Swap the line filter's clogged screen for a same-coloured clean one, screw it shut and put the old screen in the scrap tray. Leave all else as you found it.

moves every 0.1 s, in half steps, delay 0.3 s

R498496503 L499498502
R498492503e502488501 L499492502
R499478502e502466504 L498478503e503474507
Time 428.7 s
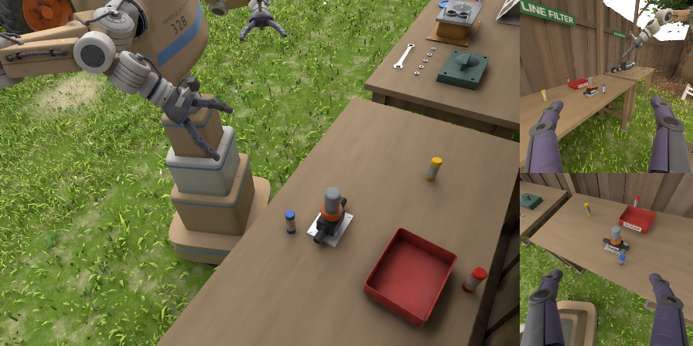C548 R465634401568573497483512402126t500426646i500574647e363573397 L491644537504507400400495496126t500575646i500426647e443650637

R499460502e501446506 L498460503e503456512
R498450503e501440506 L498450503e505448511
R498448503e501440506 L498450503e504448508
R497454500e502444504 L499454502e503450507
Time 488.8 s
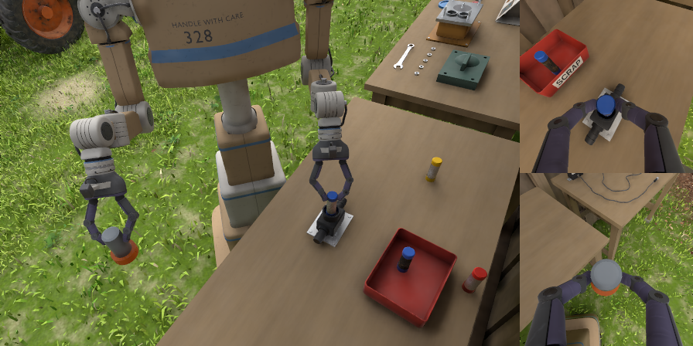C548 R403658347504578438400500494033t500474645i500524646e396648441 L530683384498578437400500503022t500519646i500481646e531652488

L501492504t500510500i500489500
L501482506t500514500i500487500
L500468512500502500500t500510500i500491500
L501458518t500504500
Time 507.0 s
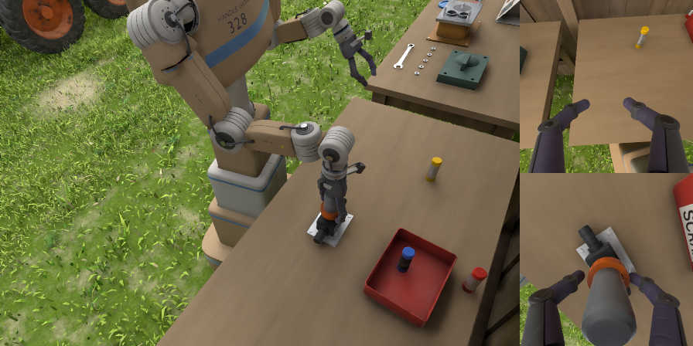C548 R530696384499600500545500410064t500459646i500540646e469643413 L576669496550578463441500420050t500533646i500467646e498652555

R498496501500380500500
R498496501500380500500
R496498502500378500500
R498498501500378500500
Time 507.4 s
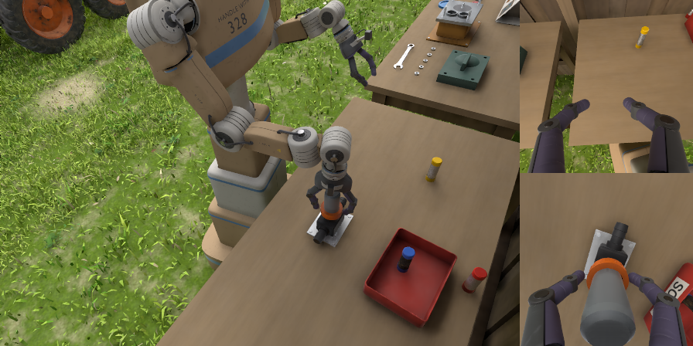C548 R530696384500600500598500478064t500459646i500540646e470643414 L577669496550578463441500420050t500533646i500467646e498652555

R498496501500378500500
R499496503500378500500e523482483
R499496503500378500500
R496498502500380500500
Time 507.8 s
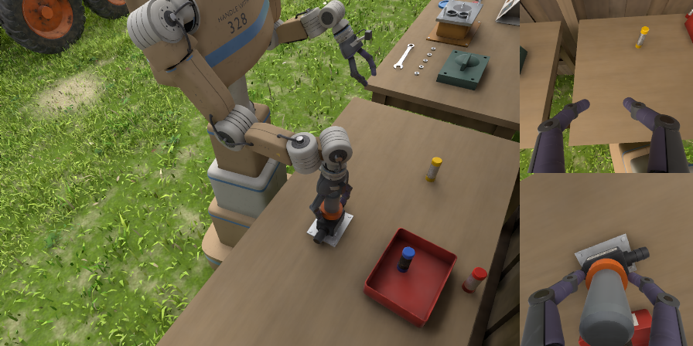C548 R530696384500600499579500562064t500459646i500540646e472642413 L577669496550578463441500420050t500533646i500467646e498652555

R496498502501380502500t500505500i500495500e512486484
R498496501501380502500e507492490
R496496502500388500500t500505500i500495500e504496494
R496496502500430500500t500499500i500495500
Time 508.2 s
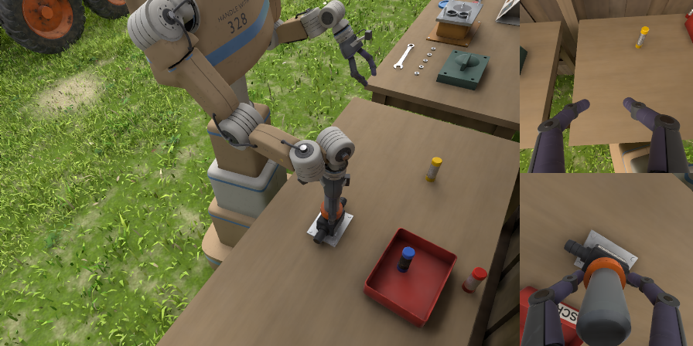C548 R530696384501600499501501600064t500459646i500540646e476638410 L577669496550578463441500420050t500533646i500467646e498652555

R499496503500472500500i500495500
R499496503t500507499i500491499
Rt500518496i500478494
R496496502500510500500t500528492i500465487
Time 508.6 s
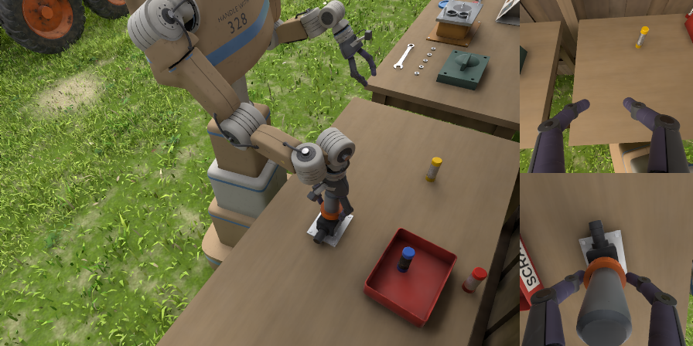C548 R530696384500600500434500575056t500462646i500535646e477637409 L576669495550578463441500420050t500533646i500467646e498652555

R496496502500550500500t500529491i500463485
R496496502500594500500i500463486
R496496502500616500500t500527493i500465488
R496496502498620501500t500525493i500466488
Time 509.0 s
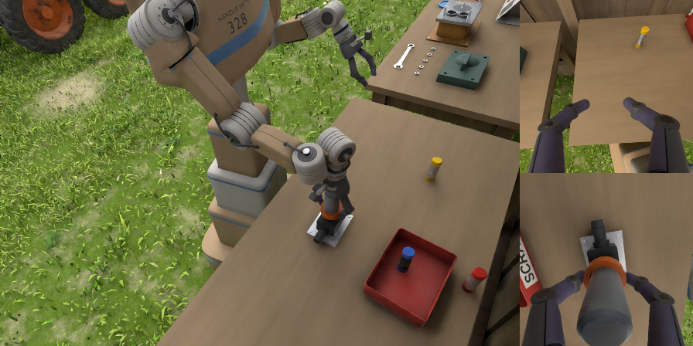C548 R530696384500600500434500575051t500464646i500532646e477637409 L577669496550578463441500420050t500533646i500467646e498652555

R495496502498622501500t500524494i500467489
R495496502500624500500i500468489
R495496502500626500500i500469490
R495496502498626501500t500523494
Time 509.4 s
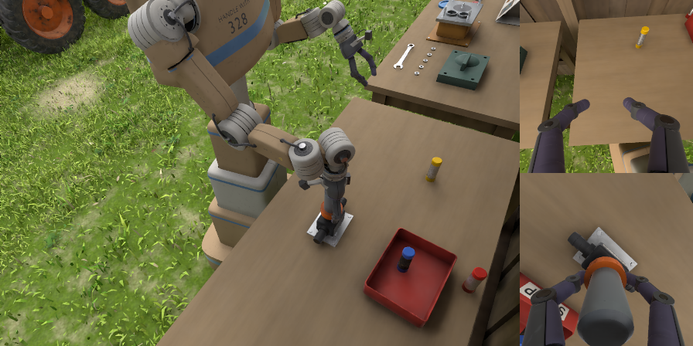C548 R531697384500600500502500600051t500464646i500532646e474640412 L577669496550578463441500420050t500533646i500467646e498652555

R494496505498622501500t500522495
R494496505500622500500
R494496505500622500500t500521495i500470490
R496496506500624500500t500520495
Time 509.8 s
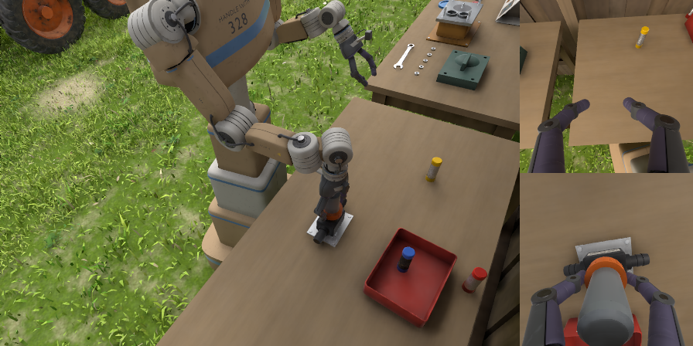C548 R531697384500600500580500560051t500465646i500533646e471642413 L577669495550578463441500420050t500533646i500467646e498652555

R496496506501622502500t500519496i500470491
R496496506501624502500
R498496505501624502500
R498496505500620500500
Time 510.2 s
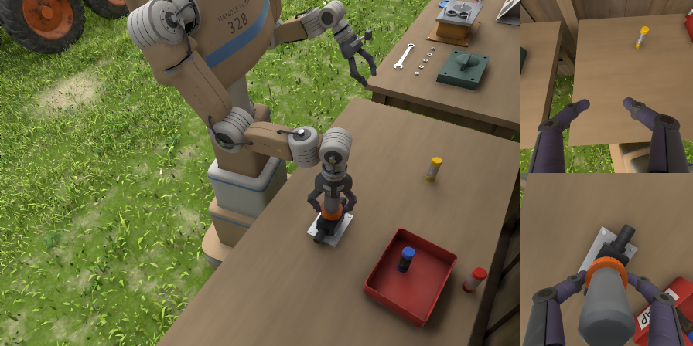C548 R531697384500600500597500477051t500466646i500534646e469643414 L576669495550578463441500420050t500533646i500467646e498652555

R498496505498622501500
R498496505501622502500t500517496i500471492
R498496505501624502500
R498496505500622500500
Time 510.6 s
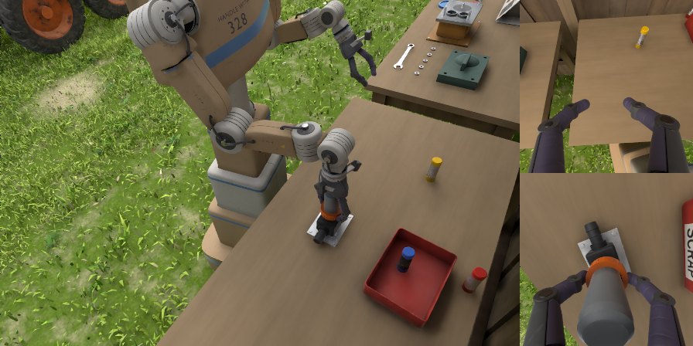C548 R530697384500600500543500410051t500466646i500534646e469643413 L576669495550578463441500420050t500533646i500467646e498652555

R497496503500624500500i500472492
R497496503500624500500
R497496503500624500500t500517496i500471492
R497496503500622500500
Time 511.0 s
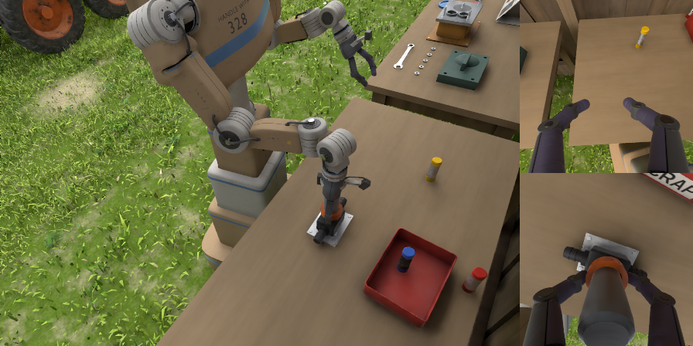C548 R531697384500600500458500409051t500466646i500534646e471642411 L577669495550578463441500420050t500533646i500467646e498652555

R497496503500622500500
R497496503501620502500t500513497i500478495e523486503
R497496503501622502500t500505499i500493499e514492502
R497496503500612500500t500499500i500502500e510494502
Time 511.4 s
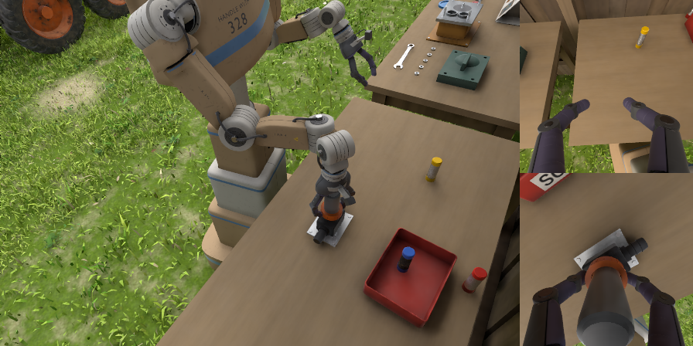C548 R531697384500600500403501477051t500465646i500533646e475639411 L577669496550578463441500420050t500533646i500467646e498652555

R497496503500570500500t500498500i500504500
R497496503500526500500t500497500i500506500
Rt500496500i500506500
hold
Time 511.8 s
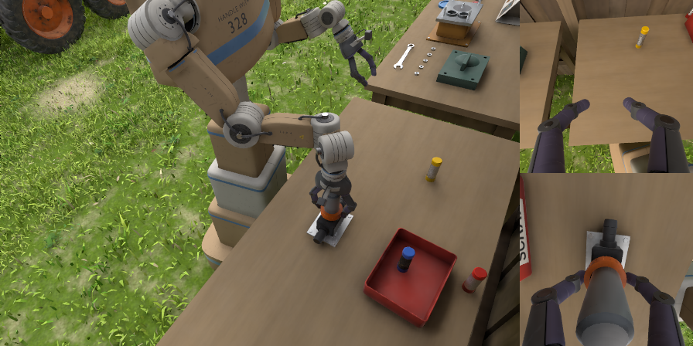C548 R530697384500600500420500559054t500463646i500533646e478637411 L577669496550578463441500420050t500533646i500467646e498652555

R497496499t500499500
hold
R498496501500474500500
R498496501500426500500
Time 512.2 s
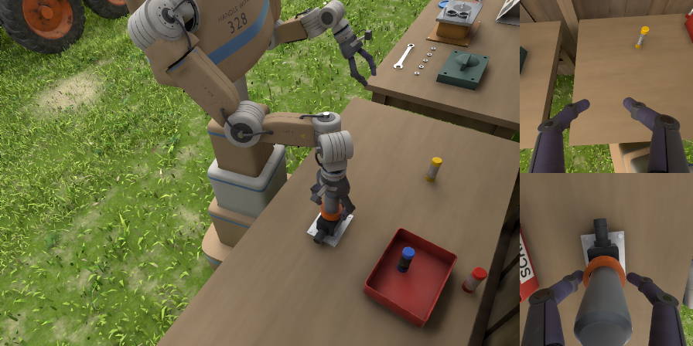C548 R530697384500600500427500568064t500459646i500539646e478637411 L576669496550578463441500420050t500533646i500467646e498652555

R496496502500392500500
R496498502499380498500
R498498501499380498500
R498496501500378500500
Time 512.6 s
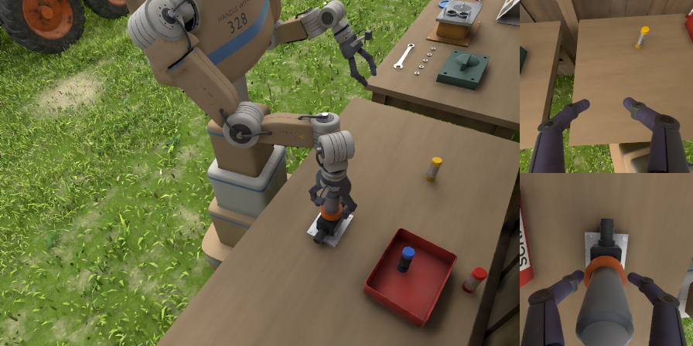C548 R531697384500600500413500549065t500459646i500540646e477638411 L577669496550578463441500420050t500533646i500467646e498652555

R498496501502378499500
R496498502502380499500
R498496501501382497500
R498496501499380498500
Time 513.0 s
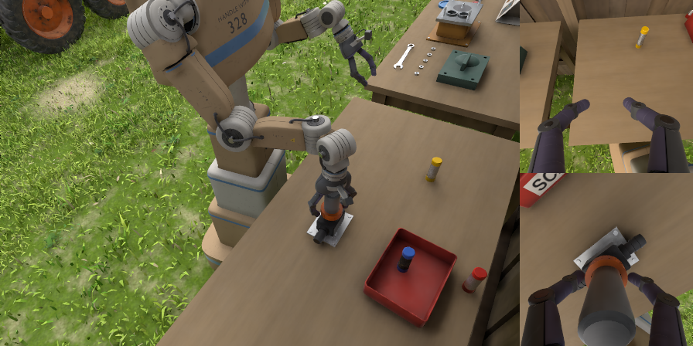C548 R531697384499600500407499463065t500459646i500540646e472641411 L576669496550578463441500420050t500533646i500467646e498652555

R499498503499380498500
R499498503500378500500
R498498501500380500500
R498496501502380499500
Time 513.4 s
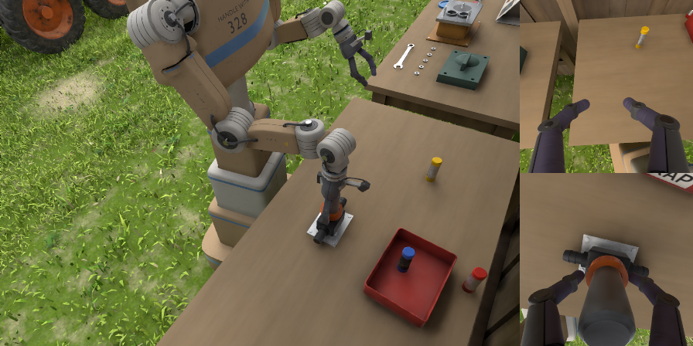C548 R530697384499600500469500405065t500459646i500540646e470642412 L577669496550578463441500420050t500533646i500467646e498652555

R496496502502378499500
R498496501500378500500
R498498501500380500500
R499498503500382500500
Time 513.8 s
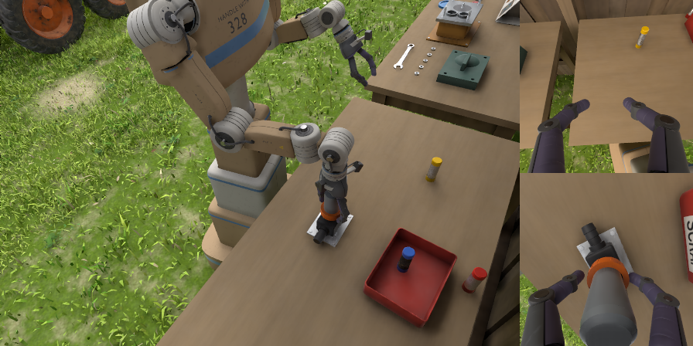C548 R530697384499600500555500416065t500459646i500540646e469643413 L577669496550578463441500420050t500533646i500467646e498652555

R499498503500378500500
R498496501500380500500
R498496501500378500500
R498496501500378500500e520484487
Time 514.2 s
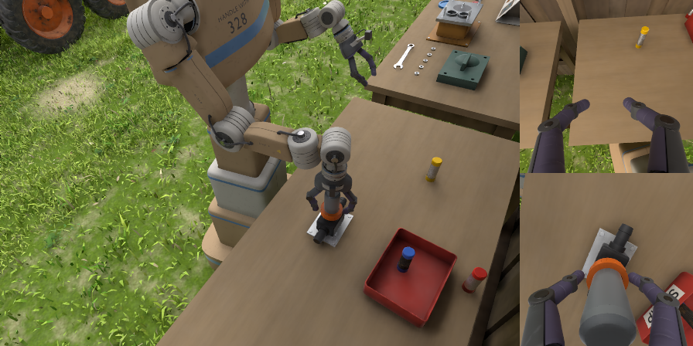C548 R530697384500600499600500490065t500459646i500540646e470643414 L577669496550578463441500420050t500533646i500467646e498652555

R498498501500378500500
R498498501500378500500
R496498502501378502500
R496496502501378502500e518484481
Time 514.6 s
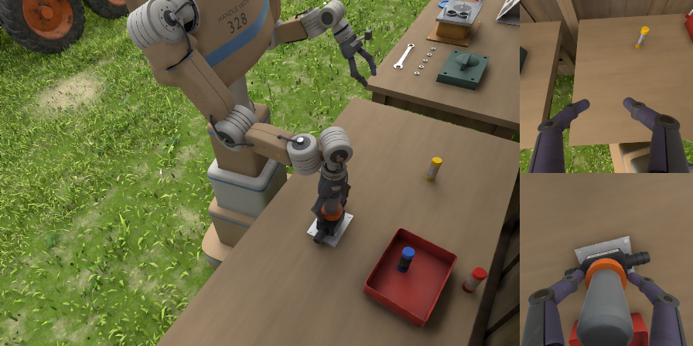C548 R530697384500600499571501570065t500459646i500540646e472641412 L577669496550578463441500420050t500533646i500467646e498652555

R498496501500378500500e511490486
R498496501500378500500e504496494
R496496502500382500500t500505500i500495500e503496497
R497496503500378500500e503496497
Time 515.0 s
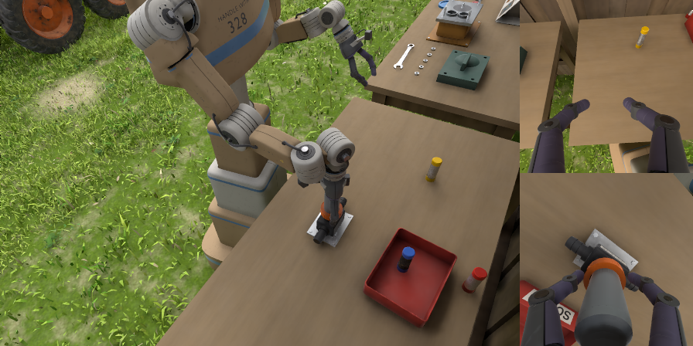C548 R530697384500600500490500600065t500459646i500540646e476638409 L577669496550578463441500420050t500533646i500467646e498652555

R499496503500406500500t500505500i500495500e503498497
R498496501500452500500t500500499i500495500
Ri500495500
Rt500508498i500489498
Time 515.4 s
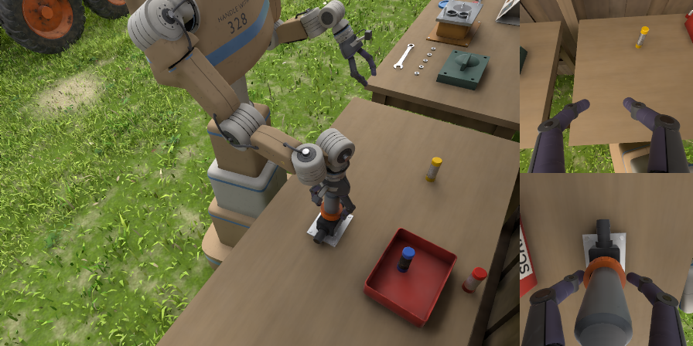C548 R530697384500600500417500555059t500461646i500537646e477638408 L576669496550578463441500420050t500533646i500467646e498652555

Rt500520496i500475493
R499496503500528500500t500529492i500462485
R499496503500574500500t500529492i500462485
R496496502500608500500t500529491i500460484
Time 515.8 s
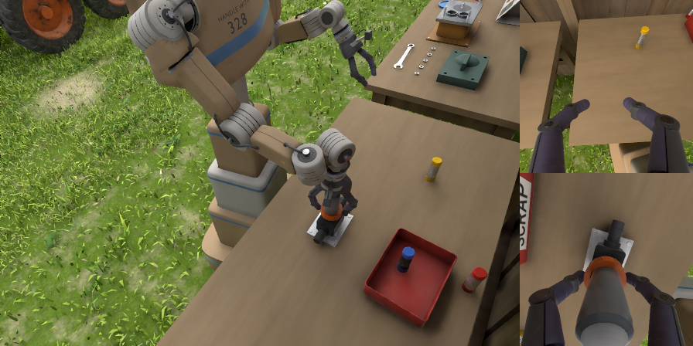C548 R530697384500600500407500536054t500462646i500533647e477638408 L576669496550578463441500420050t500533646i500467646e498652555

R496496502500622500500
R496496502500622500500
R495496502498622501500
R495496502498622501500
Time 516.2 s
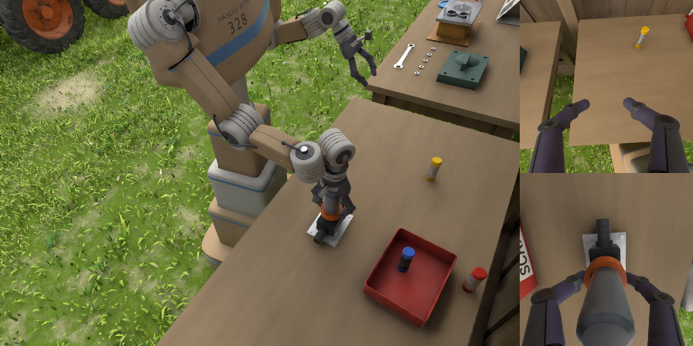C548 R531697384500600500432500574051t500465645i500532646e475639411 L577669495550578463441500420050t500533646i500467646e498652555

R495496502500622500500
R495496502500622500500
R493496503501622502500
R493496503501622502500
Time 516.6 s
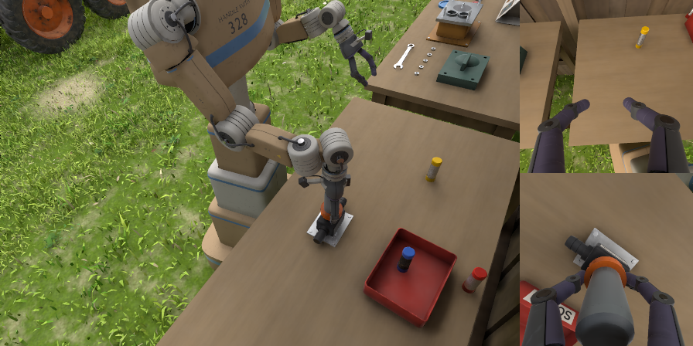C548 R531697384500600500514500599051t500465645i500532646e472642413 L577669495550578463441500420050t500533646i500467646e498652555

R494496505500622500500
R494496505500622500500
R494496507501624502500
R494496507501622502500
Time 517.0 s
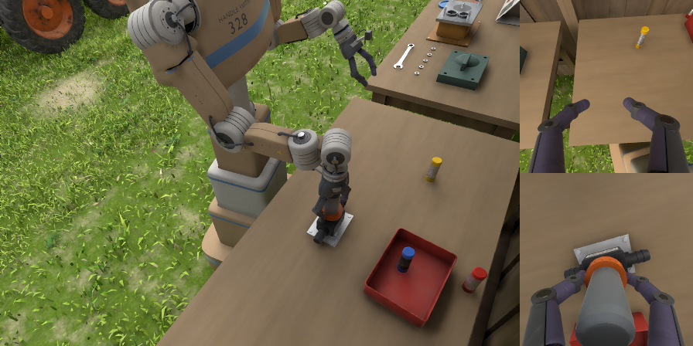C548 R531697384500600500586500551051t500465645i500533646e470643414 L577669495550578463441500420050t500533646i500467646e498652555

R496496506501622502500
R496496506501622502500
R497496508501620502500
R497496508501622502500
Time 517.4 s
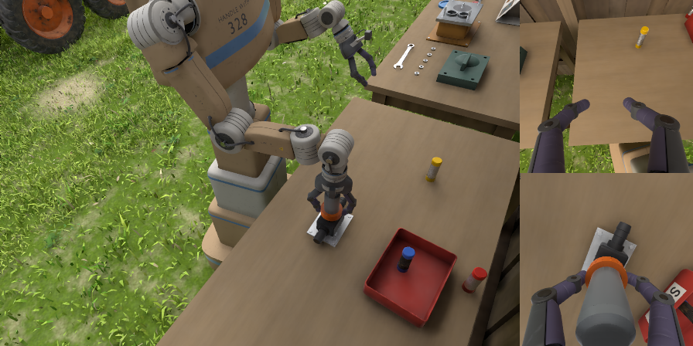C548 R531697383500600500594500465051t500466645i500533646e469643413 L576669495550578463441500420050t500533646i500467646e498652555

R498496505501620502500
R498496505501622502500
R498496505501622502500
R498496505501624502500e530480498
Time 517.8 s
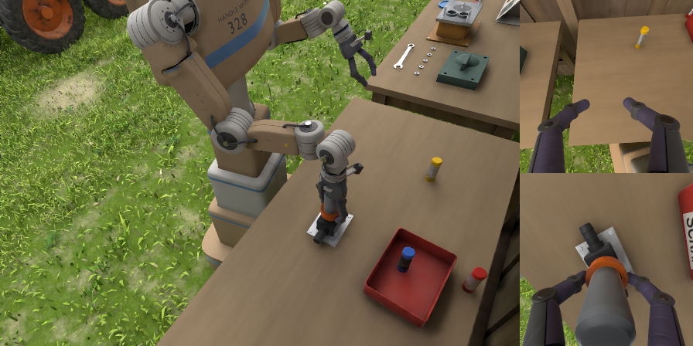C548 R530698384500600500532500405051t500466645i500534646e470643412 L576669495550578463441500420050t500533646i500467646e498652555

R498496505500622500500
R498496505500612500500
R497496503501602502500
R497496503501586502500e516490502
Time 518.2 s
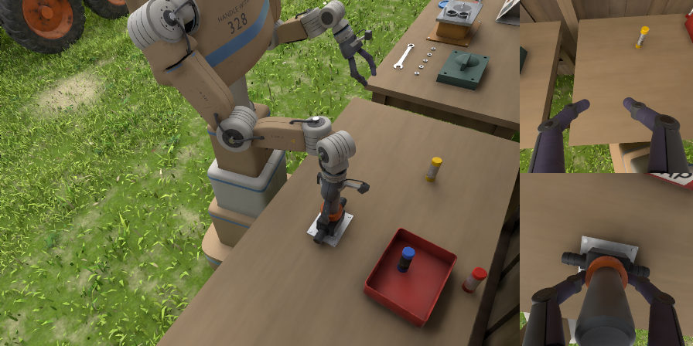C548 R530698384500600501446500416051t500466645i500534646e474640411 L577669496550578463441500420050t500533646i500467646e498652555

R497496503500576500500
R497496503500564500500e503498501
R497496503500556500500
R497496503500550500500e502500499
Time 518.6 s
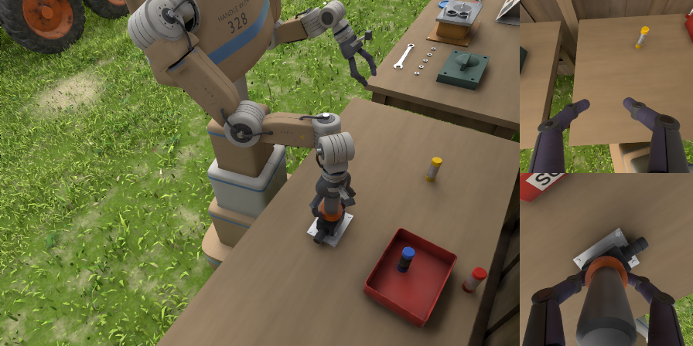C548 R531698384500600500403500475051t500466645i500533646e478637411 L577669496550578463441500420050t500533646i500467646e498652555

R497494503500544500500
R495494502502530499500
R495496502502516499500
hold
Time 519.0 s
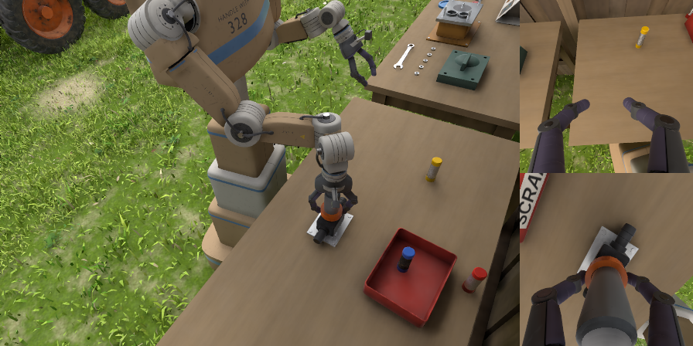C548 R531698384500600500401500516051t500466645i500533646e478637411 L577669496550578463441500420050t500533646i500467646e498652555

hold
R496496502t500515497i500478494
Rt500501500i500500501
Rt500498500i500502500
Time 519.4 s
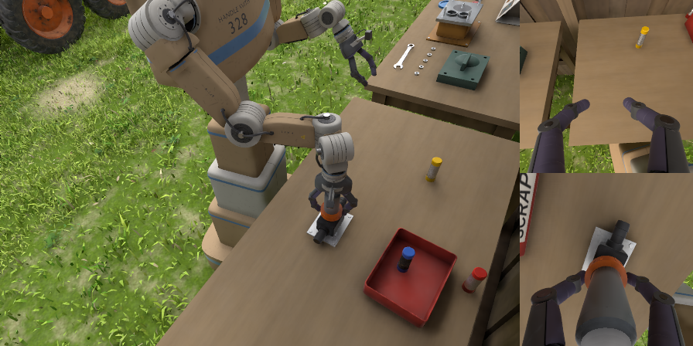C548 R531698384500600501404500528051t500465645i500533646e478637411 L577669496550578463441500420050t500533646i500467646e498652555

R496494502499502498500t500496500i500504500
R496486502496492495500t500491500i500511500e480510496
R496474500493476490500t500478500i500523500e462518489
R496460500488456483500t500477500i500526500e449524479
R495448502482440480500t500485500i500518499e440524474
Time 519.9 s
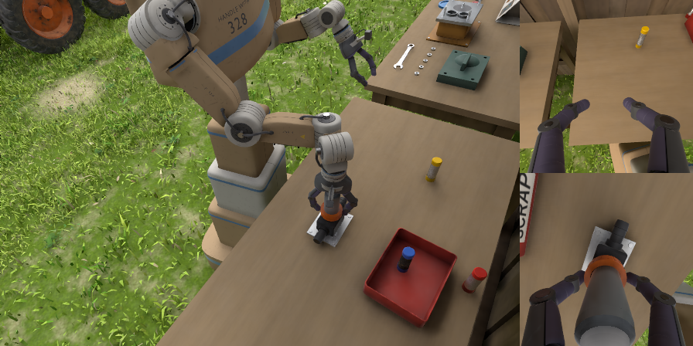C548 R530698384501600501404500528057t500462646i500535647e478637411 L576669496550578463441500420050t500533646i500467646e498652555

R493438503475428478500t500493500e437522476
R493436503470422478500
R495440502467422480500t500498500
R496444502463424481500
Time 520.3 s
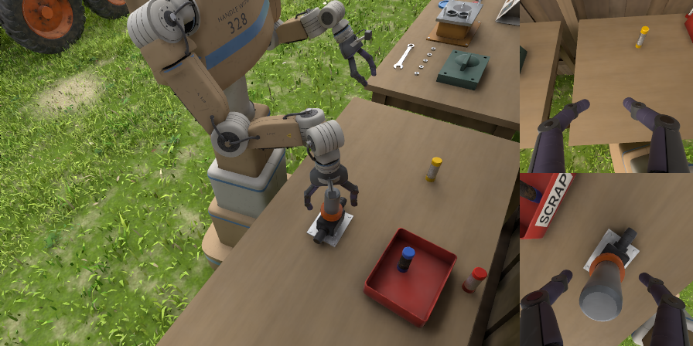C548 R530690384512599493401512499105t500439646i500560647e467642407 L576669496550578463441500420050t500533646i500467646e498652555

R496448500460428483500
R493452494456434485500t500501500
R488456483459450486500
R483460468466468487500
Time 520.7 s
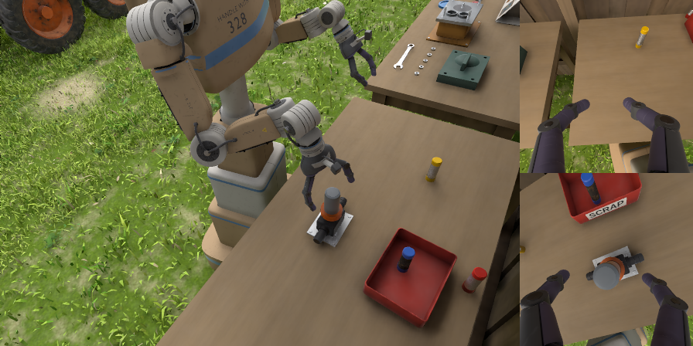C548 R530678384533593483420518443110t500436646i500563646e454646404 L576669496550578463441500420050t500533646i500467646e498652555

R477462449476490486500
R472466438485508487500
R472470438488516488500
R475474445491518491500
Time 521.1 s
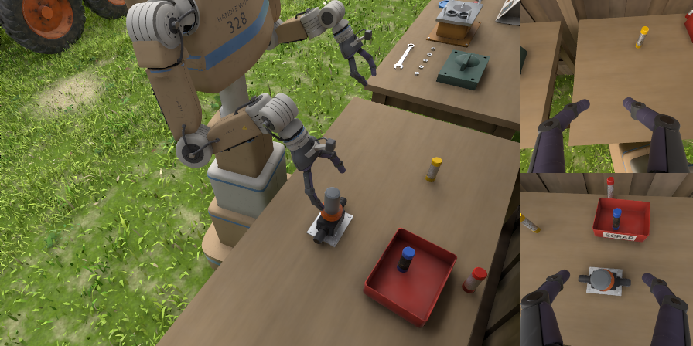C548 R528668380550582473449504414109t500437646i500563646e445649408 L576669496550578463441500420050t500533646i500467646e498652555

R481482458494514492500
R488488473498508495500
R493494490
hold
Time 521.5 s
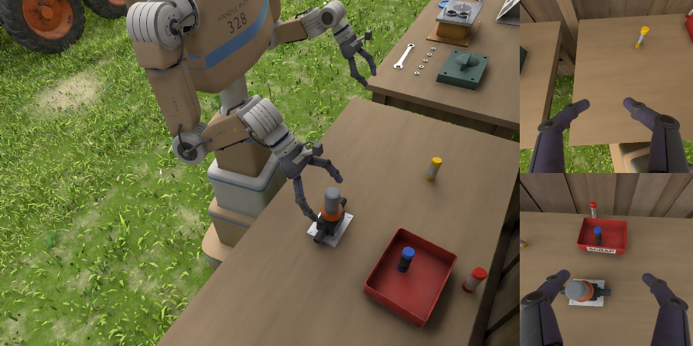C548 R523662367554575462442501419109t500437646i500563646e442650411 L577669496550578463441500420050t500533646i500467646e498652555

hold
hold
hold
hold
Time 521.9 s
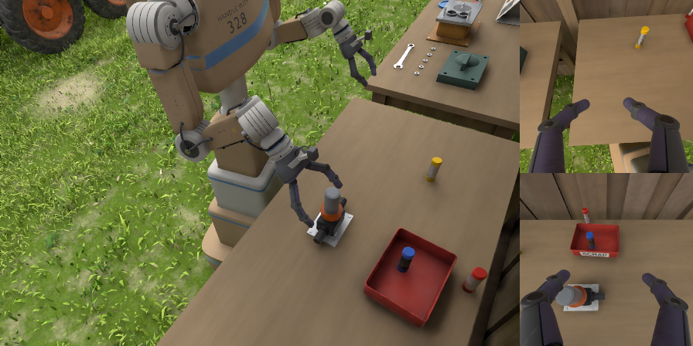C548 R522661363555573460439502421109t500437646i500563646e444650414 L577669496550578463441500420050t500533646i500467646e498652555

R499496503
hold
hold
hold
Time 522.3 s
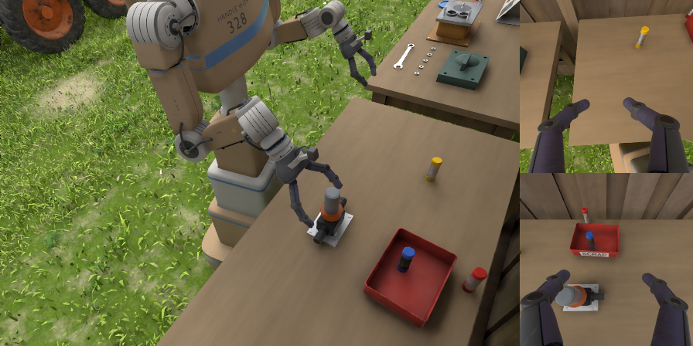C548 R522661363555573460439502421109t500437646i500563646e444650414 L576669496550578463441500420050t500533646i500467646e498652555

hold
hold
hold
hold
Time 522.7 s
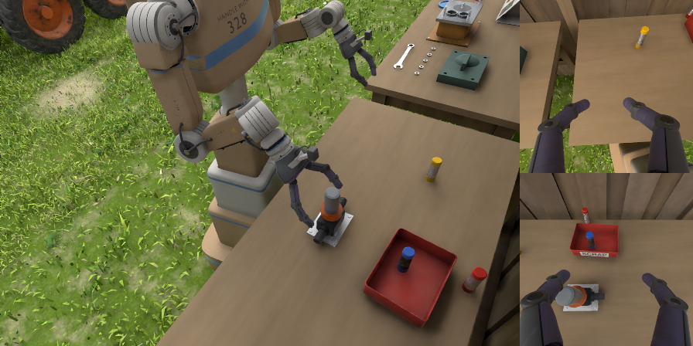C548 R522661363555573460439502421109t500437646i500563646e444650414 L576669496550578463441500420050t500533646i500467646e498652555

hold
hold
hold
hold
